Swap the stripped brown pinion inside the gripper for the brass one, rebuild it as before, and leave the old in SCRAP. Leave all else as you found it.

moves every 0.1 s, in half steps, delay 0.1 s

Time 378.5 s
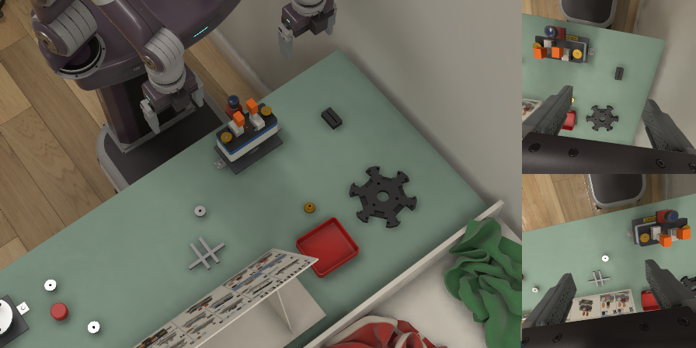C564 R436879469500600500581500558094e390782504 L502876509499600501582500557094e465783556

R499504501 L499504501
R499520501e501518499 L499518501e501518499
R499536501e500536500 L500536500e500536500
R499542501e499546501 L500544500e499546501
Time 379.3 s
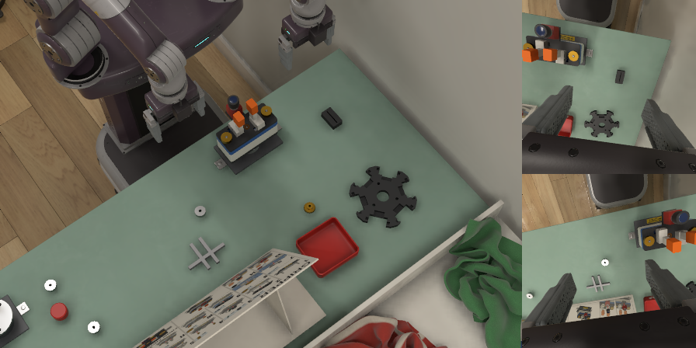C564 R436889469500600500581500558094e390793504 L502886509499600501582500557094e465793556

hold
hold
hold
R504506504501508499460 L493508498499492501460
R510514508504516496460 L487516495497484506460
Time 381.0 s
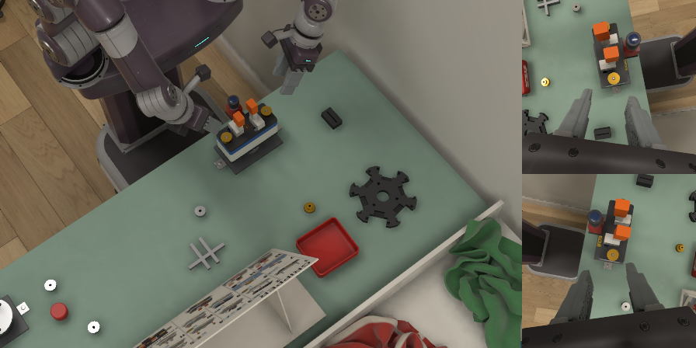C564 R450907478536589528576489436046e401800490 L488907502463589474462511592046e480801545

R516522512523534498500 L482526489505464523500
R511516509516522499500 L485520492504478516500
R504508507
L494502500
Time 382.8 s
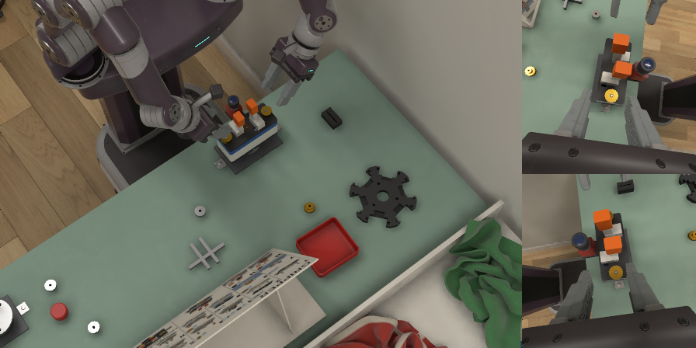C564 R456917483544584533559500419046e408807485 L484913500456584468441500581046e483804542

R522542518
R518538516
R516532515
R512522510
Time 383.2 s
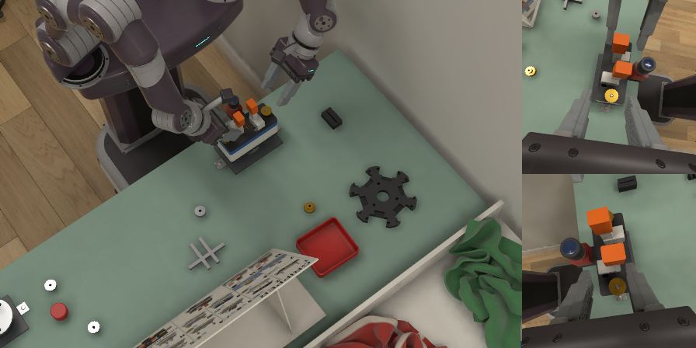C564 R460925486543584533559501419046e415813484 L484913500456584468441500581046e483804542

R505512506
R501504501
hold
R499498501499500499500
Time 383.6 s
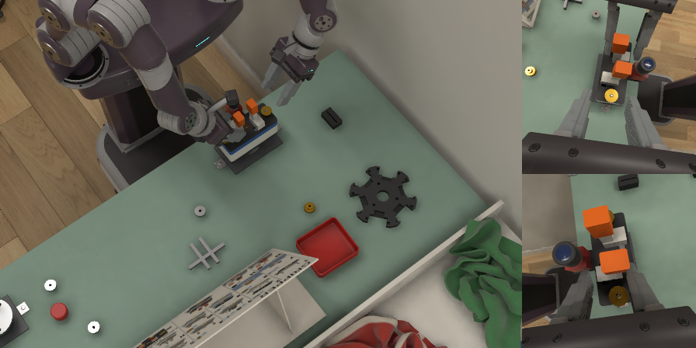C564 R462928487544584532559500419046e416814483 L484913500456584468441500581046e483804542

R499498501499500499460
R499500501500500500460
R499500501500500500463
hold
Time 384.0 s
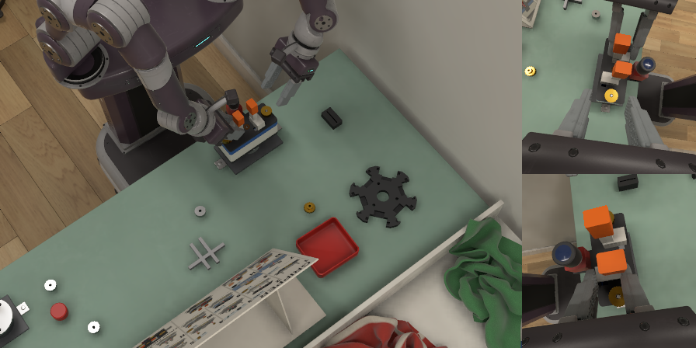C564 R462928487544584532559500419032e416814484 L484913500456584468441500581046e483804542

R499498501
R499488501
R499478501 L496500501
R497464500 L493506498
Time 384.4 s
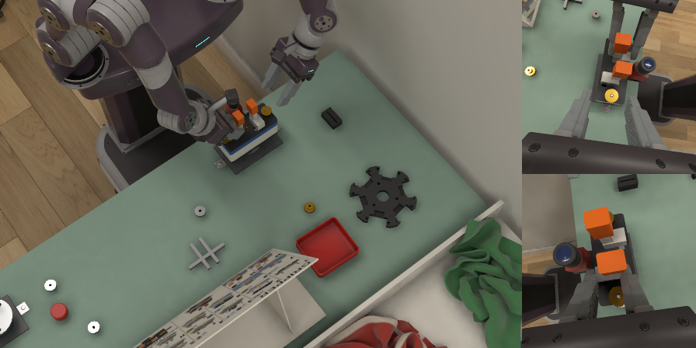C564 R462926487544584532559500419032e415813485 L484913500456584468441500581046e483804542

R493460498 L487514495
R481462491 L482526489
R465472483 L475538485
R446492471 L471542483
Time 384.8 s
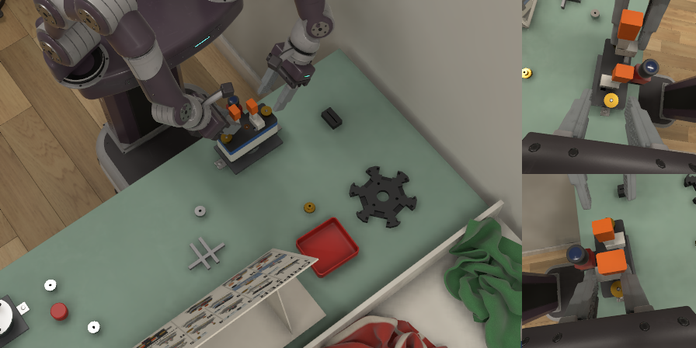C564 R458919485544584532559499419032e410807486 L481918498456584469441500581046e484808538

R430512461 L474538483
R421540458 L478536485
R425562463 L481532488497498500500
R440580473 L486522494
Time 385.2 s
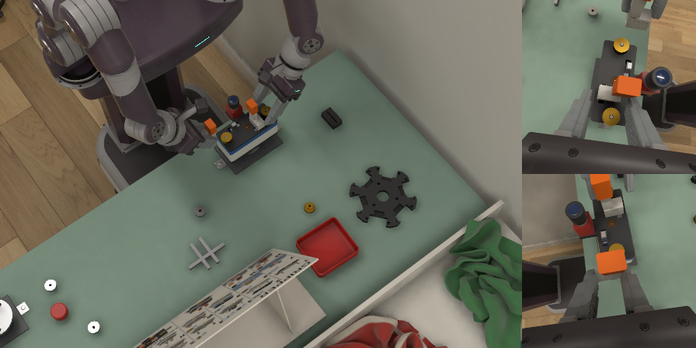C564 R444926477545583533559500419032e404812477 L476926494456584468441500581046e485813532

R455590484 L493512498500500500460
R473588495 L497504500500500500460
R487578501497502500500 L497498500500500500463
R494556503 L499488501
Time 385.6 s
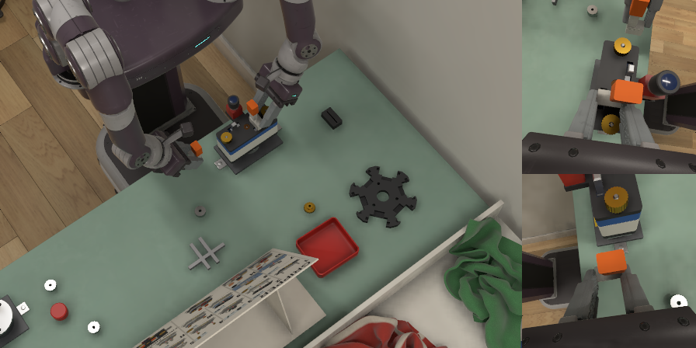C564 R438943475544583533559500419032e406826466 L475928494456584468441500581032e485814531

R497534503 L499478501
R497516503 L500464503
L503460506
L513462518
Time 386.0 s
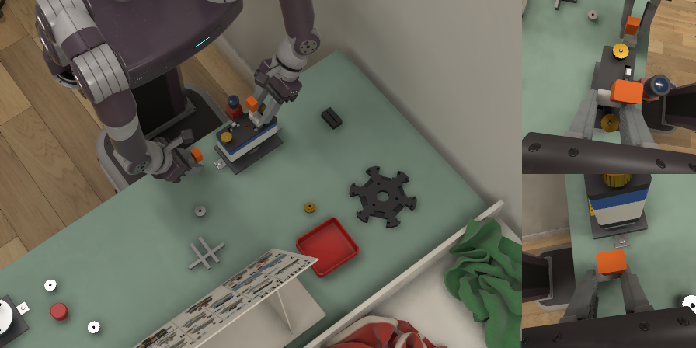C564 R437948476545584532559500419032e406831465 L475922494456584468441500581032e483810535

L525470531
L542490549
L554514562
L556542571
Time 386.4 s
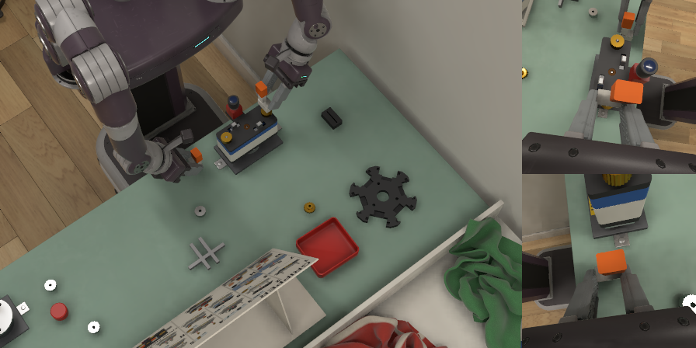C564 R437948476545584532559499419032e406831465 L483920503456583467441500581032e487808541

L551562570
L535582563
L519592550
L504588534
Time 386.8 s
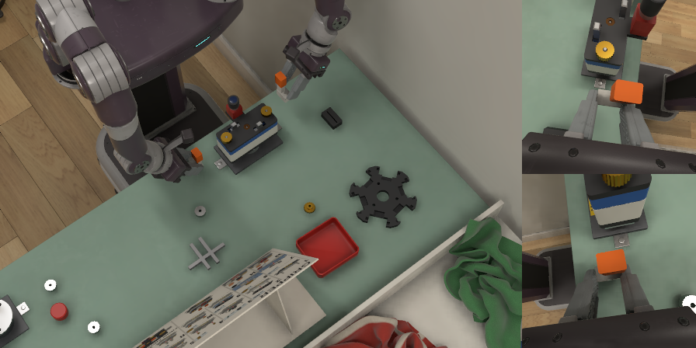C564 R437948476544584532559499419032e406831465 L491935515455583467441500581032e502820543

L496576520
L494556508
L496536504
L497516503
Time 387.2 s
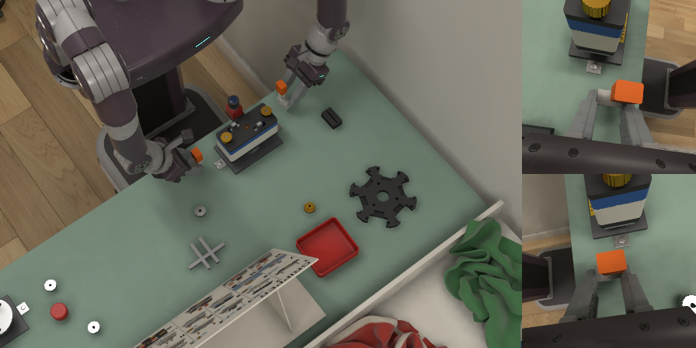C564 R437948476544584532559500419032e406831465 L491947517455583468441500581032e507830541

hold
hold
R499506501 L497508500
R499514501501498499500 L499516499501502499500
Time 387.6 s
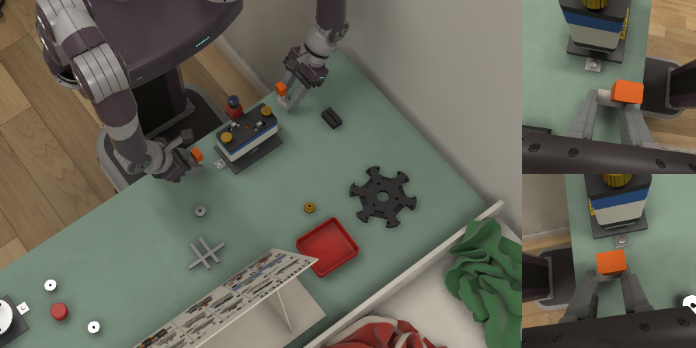C564 R437949476544584532559500419032e407831464 L491949517456584468441500581032e508832541

R499518501 L500518500
R497514500500500500514 L500512500500500500514
L499506501
R499500501
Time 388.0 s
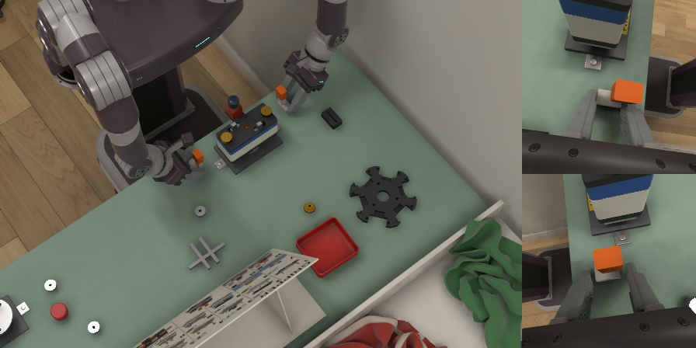C564 R437952476544583533559500419046e407834463 L491952517455584468441499581046e509834540

hold
hold
R494490497 L504490504
R488478492 L508480509
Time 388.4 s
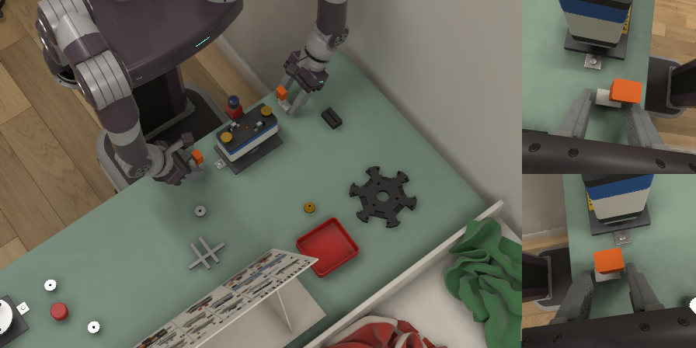C564 R437951475544583533559500419046e407834463 L491951517456584468441500581046e509834540

R479460486 L515466513
R471448483501500501492 L519458518
R475440482500502506500 L518462516
R486440488497506511500 L512474510
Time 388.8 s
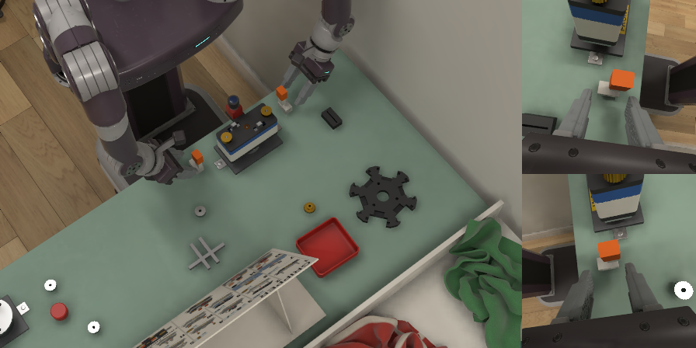C564 R432941472544584532559500419038e401824464 L495944520456584468441500581046e508827545

R508438500493512522500 L505486506
R529438511490516531500
R546444521487520536500
R555454525486522538500
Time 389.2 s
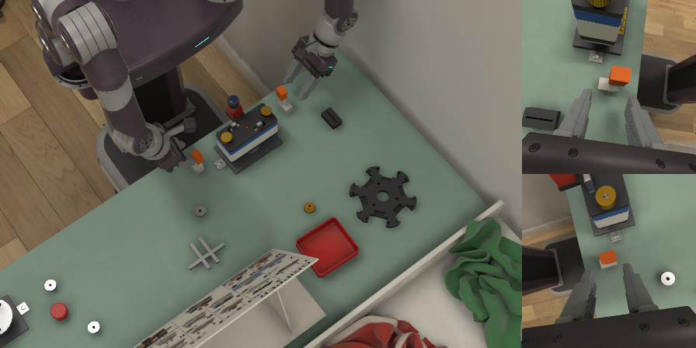C564 R437929473529593521549505413038e406809478 L496942521456584468441500581046e508826545

R557466527486522535500
R553476525484522530500
R551482524483522526500
R550490522483520520500
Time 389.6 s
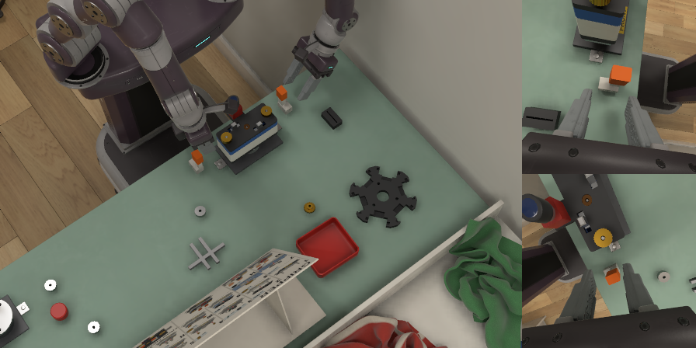C564 R449924478509599508534504406038e417804490 L496943521456584468441500581046e508826545

R549500521486516518500
R535512514491510511500
R517518506494506505500
R503514503
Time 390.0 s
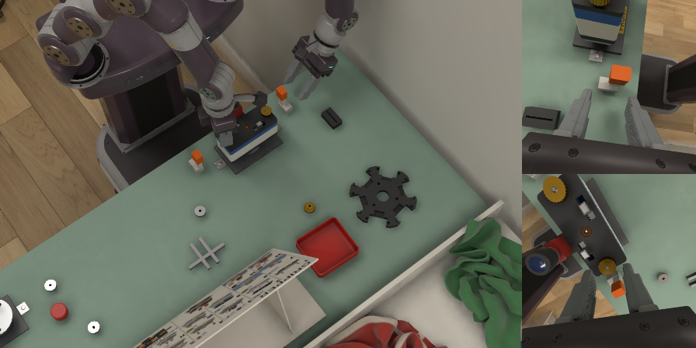C564 R458926481500600500526500403038e425807494 L496943521455584468441500581046e508826545

R499504501500502500500
hold
hold
hold
hold
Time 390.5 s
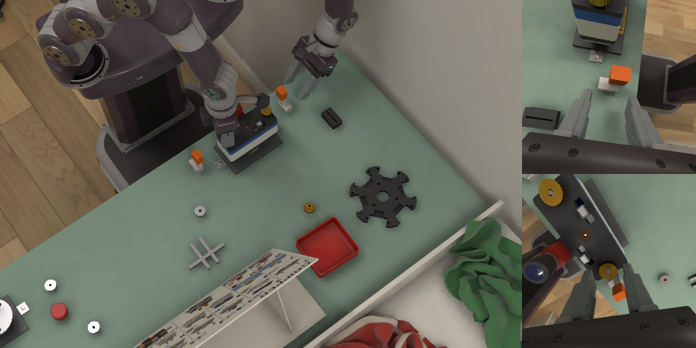C564 R458926481500600500525500403038e425808494 L496943521455584468441500581046e508826545

hold
R496498498
hold
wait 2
R498512504
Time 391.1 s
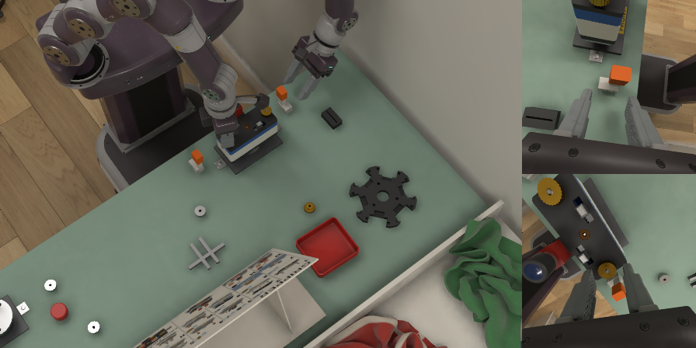C564 R458926481500600500525500403038e425808494 L496943521455584468441500581046e508826545

R500522506
R501524504
R500518500500500500482
R497510500
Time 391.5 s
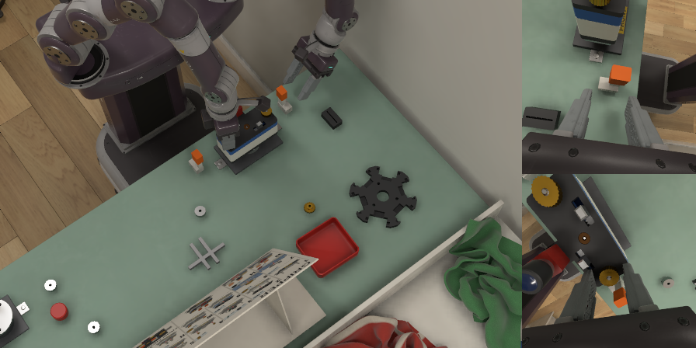C564 R458931482500600500525500403033e428811493 L496943521455584468441500581046e508826545

hold
hold
R499500501499492499500
R499500501499454499494
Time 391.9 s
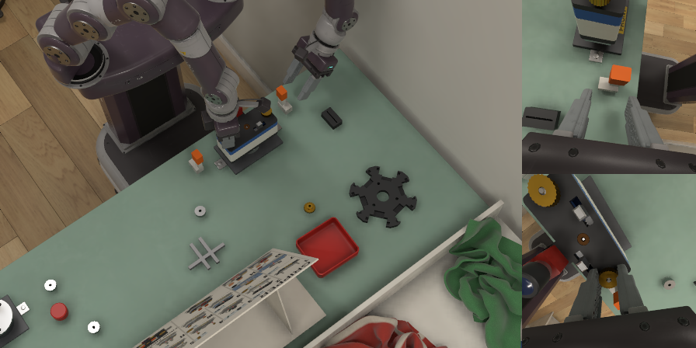C564 R458931482500600500527500404025e429811493 L496943521455584468441500581046e508826545

R499500501501412499500
R497500500501388499500
R497500500500384500500
R497500500500384500500
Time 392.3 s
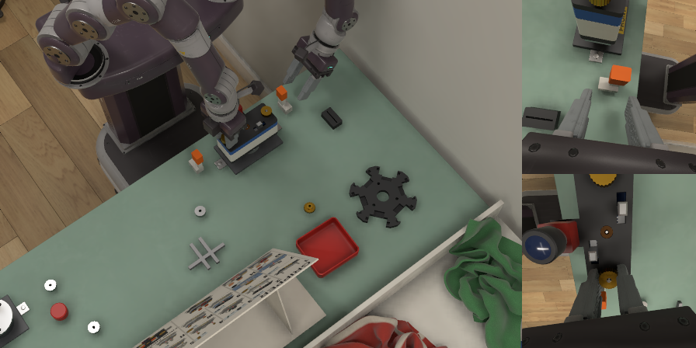C564 R458931482501600500583500445024e428811493 L496943521455584468441500581046e508826545

R497500500500384500500
R497500500501384501500
R497500500501384501500
R497500500500386500500
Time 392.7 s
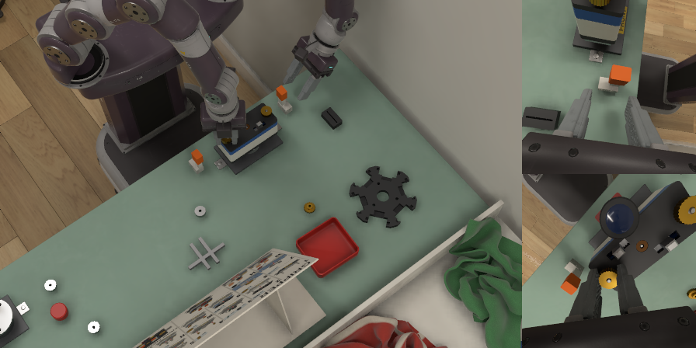C564 R458931482500600500597500525024e428811493 L496943521455584468441500581046e508826545

R497500500500384500500
R497500500500384500500
R497500500500384500500
R497500500500384500500
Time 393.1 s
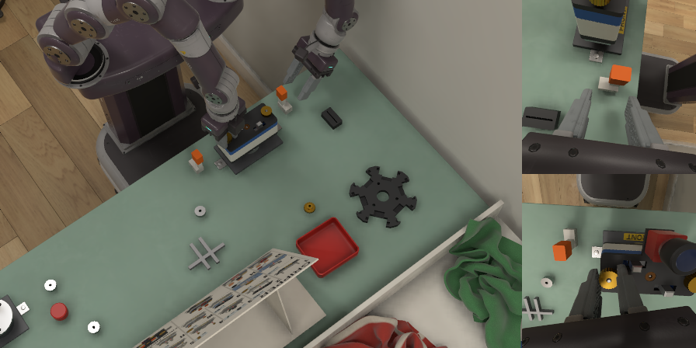C564 R458931482500600500547500588024e428811494 L496943521455584468441500581046e508826545

R497500500500386500500
R497500500501384501500
R497500500501384501500
R497500500501384499500
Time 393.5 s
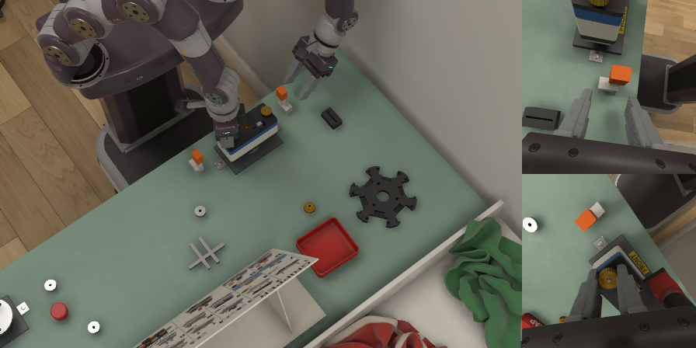C564 R458931482499600500466500594024e428811494 L496943521455584468441500581046e508826545

R497500500501386499500
R497500500500384500500
R497500500500384500500
R497500500500384500500
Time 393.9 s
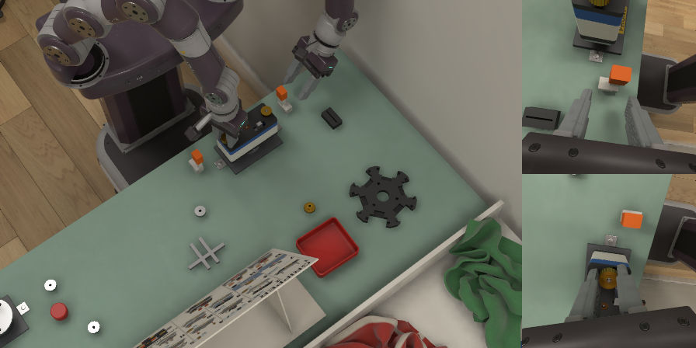C564 R458931482500600500408500538024e428811494 L496943521455584468441500581046e508826545

R497500500500384500500
R497500500500384500500
R497500500500384500500
R497500500500384500500
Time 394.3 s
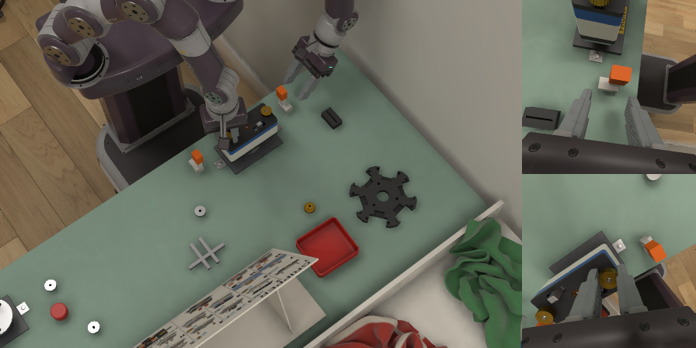C564 R458931482500600499409500458024e428811494 L496943521455584468441500581046e508826545

R497500500501400501510
R497500500501480501505
R497500500500568500500
R497498500499616499500
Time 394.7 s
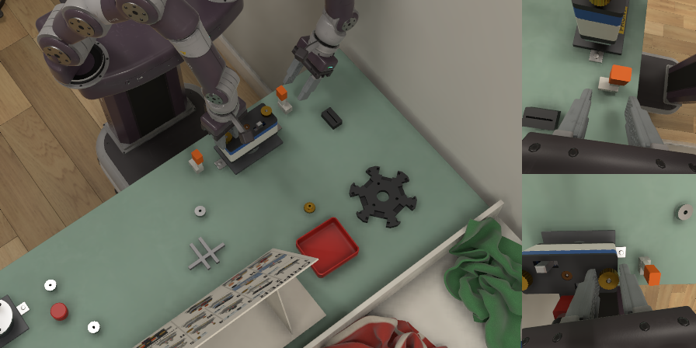C564 R458931482500600500419500442029e428811494 L496943521455584468441500581046e508826545

R496496501499624499500
R499498501500624500500
R499498501500624500500
R497500500499624501500
